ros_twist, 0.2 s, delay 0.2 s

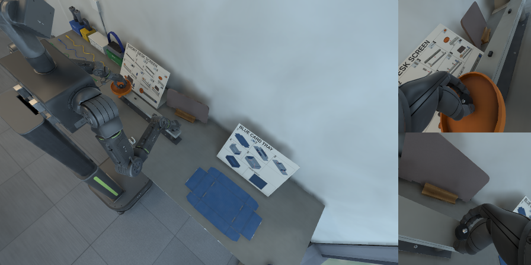R 402 -252 136, 0 0 -100, 94 -35 0, 34, tips 12 16 104, 20 62 106, 6 63 105, -8 33 55, -18 33 50. L 409 240 138, -1 -1 -100, -86 51 0, 20, tips 14 -23 104, 18 -53 104, 4 -57 104, -8 -35 47, -18 -35 43. Base. Camera -65 -666 1251, 44 21 -87, 62 -78 12

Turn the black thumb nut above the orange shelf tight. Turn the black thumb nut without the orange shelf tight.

right_twist: {linear: {x: -0.001, y: -0.008, z: -0.002}, angular: {x: 0.00, y: 0.00, z: 0.00}}
right_gripper: {position: 0.034}
right_thumb: {thumb_x: 0.000, thumb_y: 0.000, thumb_z: 0.000}
right_index: {index_x: 0.000, index_y: 0.000, index_z: 0.000}
right_middle: {middle_x: 0.000, middle_y: 0.000, middle_z: 0.000}
right_ring: {ring_x: 0.000, ring_y: 0.000, ring_z: 0.000}
right_little: {little_x: 0.000, little_y: 0.000, little_z: 0.000}
left_twist: {linear: {x: 0.001, y: -0.010, z: 0.003}, angular: {x: -0.02, y: -0.03, z: -1.78}}
left_gripper: {position: 0.005}
left_thumb: {thumb_x: 0.000, thumb_y: 0.000, thumb_z: 0.000}
left_index: {index_x: 0.000, index_y: 0.000, index_z: 0.000}
left_middle: {middle_x: 0.000, middle_y: 0.000, middle_z: 0.000}
left_ring: {ring_x: 0.000, ring_y: 0.000, ring_z: 0.000}
left_little: {little_x: 0.000, little_y: 0.000, little_z: 0.000}
cmd_vel: {linear: {x: 0.000, y: 0.000}, angular: {z: 0.00}}
